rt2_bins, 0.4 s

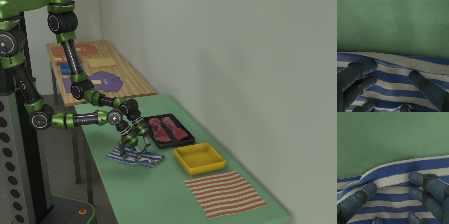R 566 -45 22, 0 12 -99, -99 13 2, 44, tips 0 -31 146, 12 30 147, -12 30 147. L 579 31 22, -3 -12 -99, 99 -13 -2, 43, tips 0 31 146, 12 -30 146, -12 -30 147. Base. Camera 1146 -1496 1014, -24 87 -43, 96 27 3

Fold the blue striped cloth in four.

0 128 128 125 128 128 128 166 128 128 128 128 128 128 128 128 128 128 128 125 128 128 128 167 128 128 128 128 128 128 128 128 128 128 128 128
